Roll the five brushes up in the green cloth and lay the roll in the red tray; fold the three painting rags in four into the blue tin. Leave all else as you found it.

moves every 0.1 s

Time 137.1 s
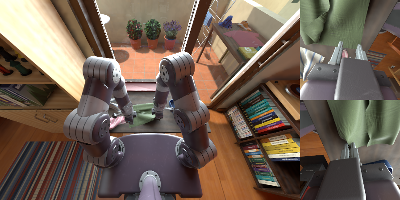C557 R515680330500600500491500600008e522555317 L467683323500600500510500400042e465556314 E500557

L501512496500497500500
L501511496500497500500
L501510496500497500500
L501508497
L501506498
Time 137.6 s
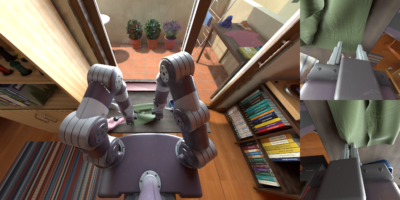C557 R515680330500600500491500600008e522555317 L467689321500600500514500401042e465562313 E500557

L500505499
L500504499
L500503499
L500502499
L500502499
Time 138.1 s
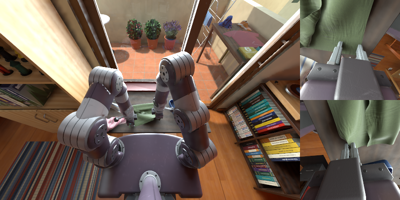C557 R515680330500600500491500600008e522555317 L467691321500600500514500401042e465564312 E500557

hold
L501501500
hold
hold
L500501499500499500497
hold
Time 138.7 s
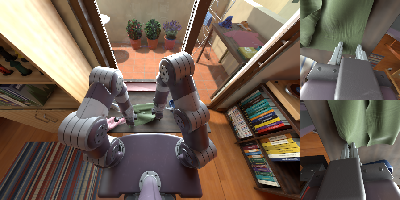C557 R515680330500600500491500600008e522555317 L467691321500600500515500401039e465564313 E500557

L500501500500500500497
hold
L500501499500500500497
hold
L501501499500500500497
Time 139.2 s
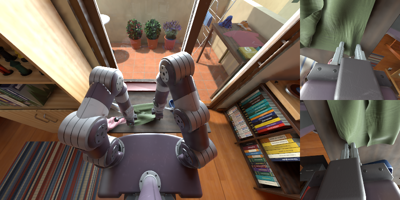C557 R515680330500600500491500600008e522555317 L467691321500600500515500401030e465564313 E500557

hold
L500501499500500500497
hold
L500501499500500499497
hold
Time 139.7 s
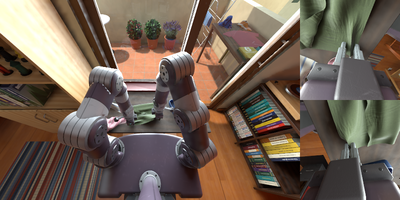C557 R515680330500600500491500600008e522555317 L467691321500600500515500401025e465564313 E500557

L500501499500500500497
hold
L500501499500500500497
hold
L500501499500500500497
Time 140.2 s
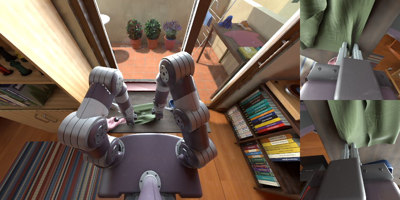C557 R515680330500600500491500600008e522555317 L467691321500600500515500401016e465564313 E500557

hold
L500501499500500500497
hold
L500501499500500500497
hold
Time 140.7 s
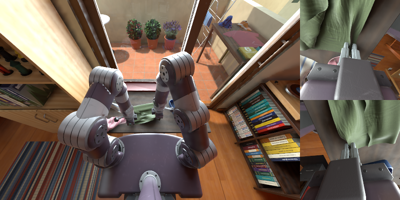C557 R515680330500600500491500600008e522555317 L467691321500600500514500401011e465564313 E500557

L500501499500500500497
hold
L500501500500500500497
hold
hold
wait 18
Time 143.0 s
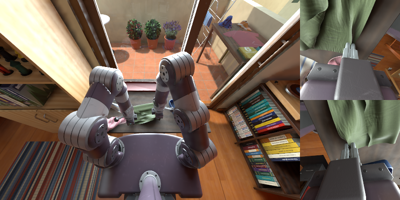C557 R515680330500600500491500600008e522555317 L467691321500600500514500401002e465564313 E500557

L500501500501500500497
hold
hold
L500501500500500500504
hold
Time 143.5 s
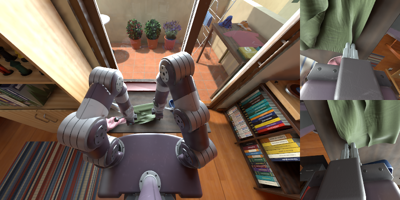C557 R515680330500600500491500600008e522555317 L467691321500600500514500401002e465564313 E500557

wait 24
L501501500
hold
hold
hold
hold
hold
L500501501
hold
hold
hold
hold
hold
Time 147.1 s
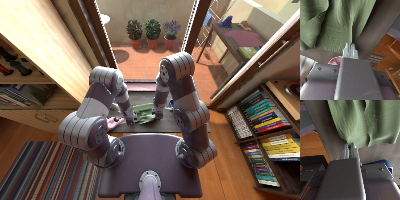C557 R515680330500600500491500600008e522555317 L467691321500600500514500401002e465564313 E500557

R500499500 L500496502
R500498501500499500500 L499492503
R500498502 L499489503e498490496
R500498501e500500501 L500488503e498489496
R500498500e501500499 L500487502500500500500e499489498
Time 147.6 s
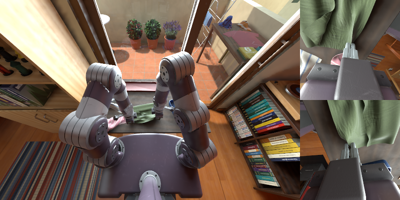C557 R515680330500600500490500599008e522555317 L467687323500600501514501401002e465561313 E500557

R500497501500499500500e502499497 L500488502e499489500
R500496502e502499498 L500488504e499490501
R500496503 L500489505e498491500
R499495505499500500500e501499500 L499490506498500501500e498493498
R498493507499499500500e504498499 L498490508498500501500e497494497
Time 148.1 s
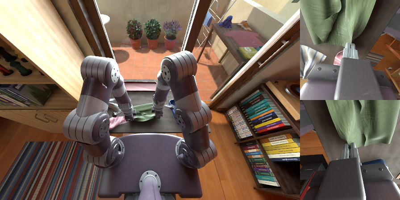C557 R515678333500600499489501599008e523554316 L466681326501600500514500401002e464555314 E500557

R499491509498499500500 L498491509498500501500e497496496
R499490511e503498499 L499491510497500502500e498497495
R499491511498500500500e505498500 L499491510e500498496
R499491511 L499491510497500503500e500500493
R499491511498499500500e502499499 L499491511496500503500e501501493
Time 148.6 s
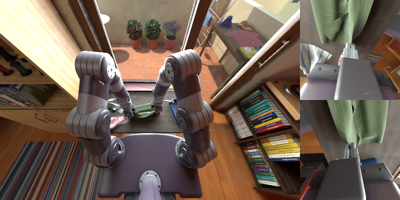C557 R514673338500600496488504599008e526552316 L466677331504600497515496401002e461552314 E500557

R498492512 L499492512496500504500e501504493
R498494512498499500500e501501501 L498494513496500505500e502506495
R498494513e502504504 L498495514495501506500e503508495
R499495514498500501500e502504506 L498496514494501506500e504511495
R499496514e502502504 L498496515494500507500e504512494
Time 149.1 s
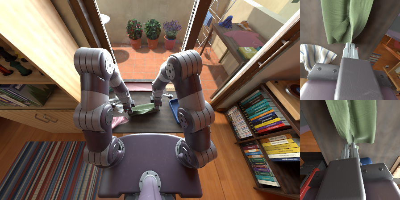C557 R513670346500600492487508599008e527553317 L465675337506600493514492401002e460551318 E500557

R498497513499500500500e500505507 L497495518493500507500e504514495
R498497514499500500500 L497496518493501508500e505516494
R498498514498500500500 L497496519493502508500
R499498514e500508508 L496495524491502508500e505521498
R499501515499500500500e501511507 L497498521492501509500e508523495
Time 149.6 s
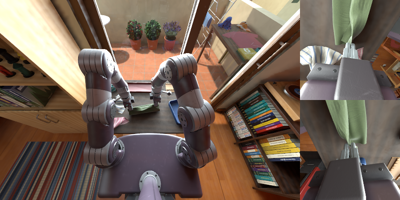C557 R512673353500599489487511599008e527559321 L464677344510599488514486402002e458556324 E500557

R499503513499500500500e501514506 L498501516493501511500e510526491
R499502512499500500500 L497500521491501511500
R499504512498500500500 L496503526490502511500
R498506515e500515510 L496505522491502512500e511534496
R498508514499500500500e501520505 L498504515493503513500e514533487
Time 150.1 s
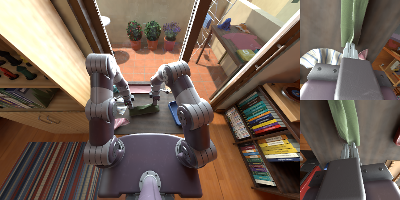C557 R511681361500599485487515598008e527570326 L464684350512598484514482403002e456564330 E500557

R500505510499500500500 L498503515492502513500e513537486
R500502509 L497503520490503513500e513541490
R499502507 L497505522e513543493
R499501505 Le513541491
Le514538489
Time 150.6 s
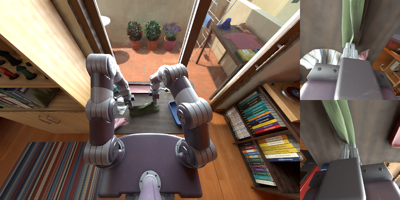C557 R511682365501599484487516598008e527575329 L463684351512598483515481403002e456565331 E500557

Le514538489
Le514538489
Le514539489
Le516524509
R500500500499500500500 Le516524509
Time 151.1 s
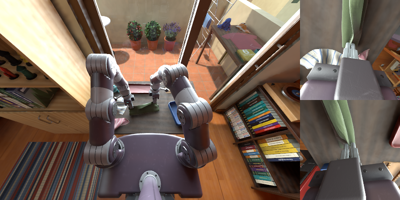C557 R511682365501599485487515598008e527575329 L463684352512598483515482403002e456565331 E500557

R500500500500500500500 L500500500500500500500
R500502502 L500502503501500498500
R500505504500500500500 L499504507502499496500
R500507506499500500500 L498506510502499495500
R500508507 L498506511503499495500
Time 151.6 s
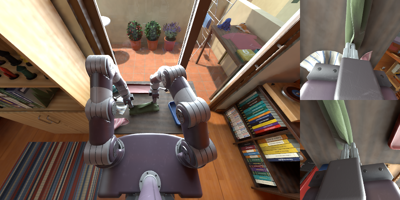C557 R510685368501599483487517598008e526578331 L463686355518597485514483403002e454567333 E500557

R500508507499500501500 L499506510503499496500
R500508506 L499506509502499496500
R500509505 L499507508502500497500
R500510505 L499507508502500498500
R500510505 L499507507502500499500
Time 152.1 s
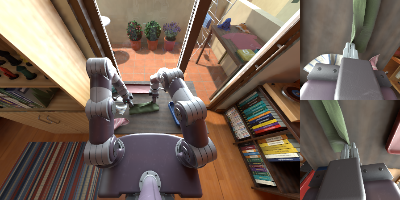C557 R510690371500598482487518598008e526584334 L462690360523597489514486402002e451571335 E500557

R500510505 L500507507502500499500
R500510505 L500508507502500499500
R500509505 L499507507502500499500
R500505503 L499504503
hold
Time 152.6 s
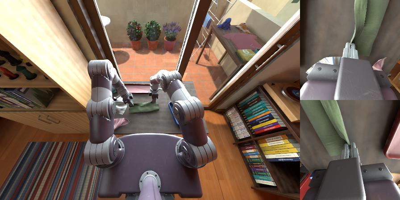C557 R510694373500598482487517598008e526590336 L462694363525597491514488402002e450575337 E500557

R501499499 L501499499
hold
hold
hold
R500501501 L500501501
R500503502 L500503503
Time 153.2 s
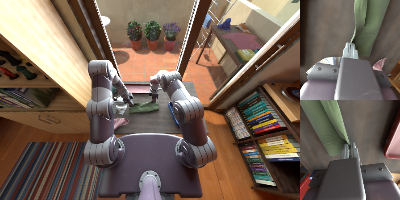C557 R510695374500598482487517598008e526590336 L462694364525597491514488402002e450576338 E500557

R500504503 L500505504
R500505503 L499505504
R500505503 L499504504
R500504503 L500503503
L500502502
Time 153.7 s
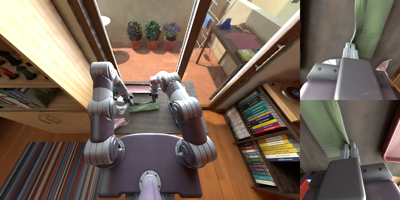C557 R510698376500598482487517598008e526594337 L461697366524597491514488402002e449579339 E500557

hold
hold
hold
hold
R500499500500500500517 L501499499500500500518
hold
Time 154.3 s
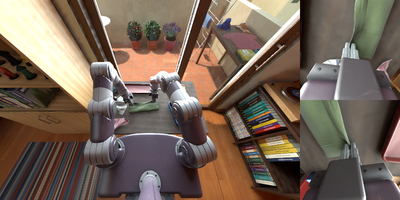C557 R510698376500598483487517598008e526594338 L461697366525597491514488402019e449579339 E500557

hold
hold
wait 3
R501495501501500500500 L499495501
R500491503502500500500 L498491504501500500500
R500488504503500500500 L498488504502500500500
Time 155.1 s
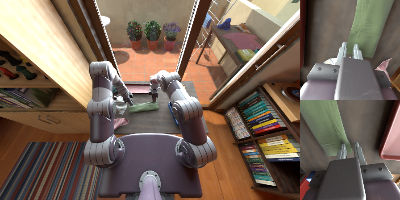C557 R510695377500599484487516598025e526593337 L461695367525597492514489402020e449578339 E500557

R499488502503500500500 L497487503502500500500
R498486499503500500500 L495486501503500500500
R498484496504500500500 L492485499504500500500
R498483493504501500500 L491484497504500500500e495487488
R497483491505500500500 L491483496504500501500
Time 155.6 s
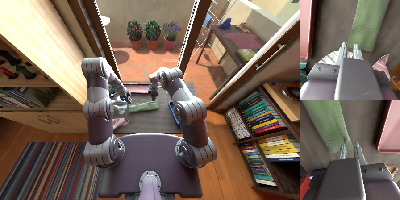C557 R508686376500600491487509599025e526583334 L457686368525597498514495401020e447570335 E500557

R497482490505500500500 L491482495504500501500
R497481491504500500500 L490481496504500500500
R498484492503500500500 L490483496504500500500
R498486493503500500500 L490484496504500500500
R499490495503500500500 L491484496504500500500
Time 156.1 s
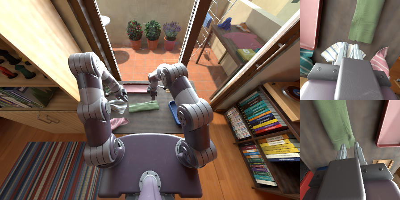C557 R507678372500600499487501599025e525573327 L451677366524597506514502401020e444562328 E500557

R499494497 L493486496503500500500
R500497498 L495490497502500500500
L497494499
hold
hold
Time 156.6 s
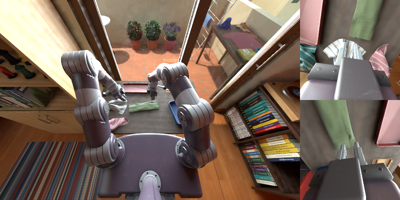C557 R507677372500600499487501599025e525571326 L449673365524597508514505401020e443558325 E500557

hold
hold
hold
L502499498
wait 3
R494502492500500500540e496504495 Le501504496
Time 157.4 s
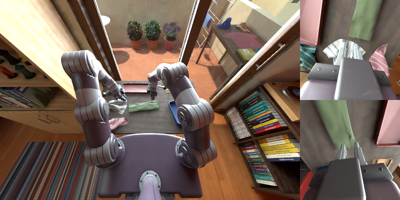C557 R507677372500600499487501599025e525571326 L450673365524597508514505401020e443558325 E500557

R487505486500500500540
R485506483500499500540
R484505483500499500520
R485506483
R485506484
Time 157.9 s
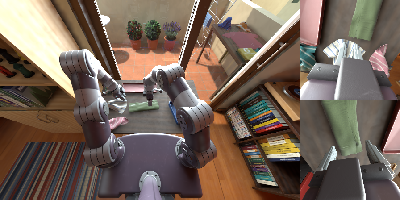C557 R499678364500600499486501599085e520570323 L450671365524597508514505401020e443557324 E500557

R486506485
R488505486500499500500
R491503490
R495501494
hold
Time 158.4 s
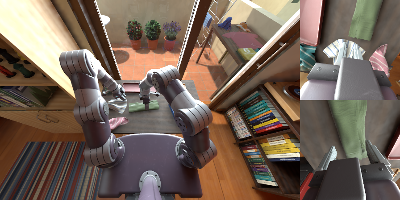C557 R493681359500600500485501599085e516571320 L450671365524597508514505401020e443557324 E500557

hold
hold
hold
R503503495500500500509e502503497 Le501504496
R505506490
R506508487 L501499499
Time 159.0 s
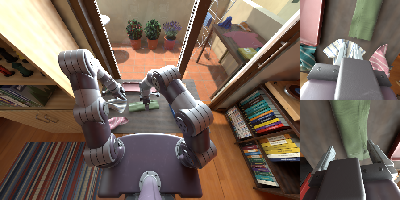C557 R494680357500600499485501599094e517569319 L450669365524597508514505401020e443555322 E500557

R505507489
R505509489
R505508489
R505507489
R504506490
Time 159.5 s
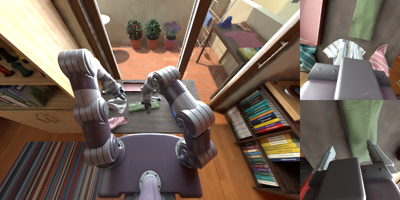C557 R496685351500600499485501599094e517570319 L450669365524597508514505401020e443555323 E500557

R503506493
R502505496
R501504499
R501504500
R501503500
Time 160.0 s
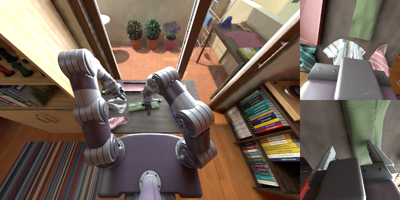C557 R497688350500600499485501599094e516571319 L450669365524597508514505401020e443555323 E500557

R500503500
hold
hold
R501499499
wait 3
R501500501
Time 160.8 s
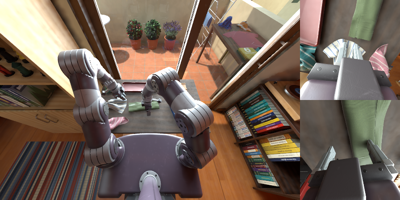C557 R497689350500600499485501599094e516572319 L450669365524597508514505401020e443555323 E500557

R500500504
R500500505
R500500505
R500500505
R500500505
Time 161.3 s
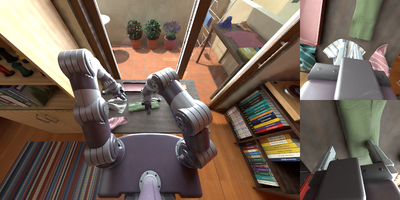C557 R496689353500600499485501599094e516574321 L450669365524597508514505401020e443555323 E500557

R500500504
R500500504
R500500504
R500501504
R500502503
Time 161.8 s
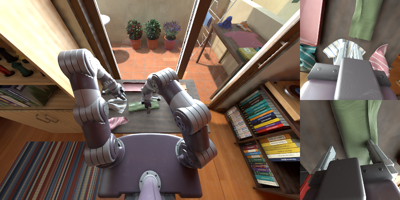C557 R496690355500600499485501599094e516575322 L450669365524597508514505401020e443555323 E500557

R500502503
R500502503
R500502503
R500502503
R500502503
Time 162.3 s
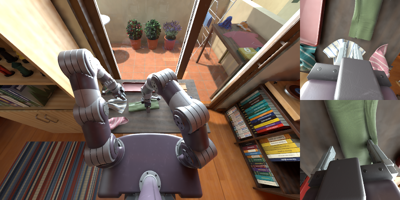C557 R496691358500600499485501599094e516577323 L450669365524597508514505401020e443555323 E500557

R500502504
R500501505
R500500506
R500500506
R500500506
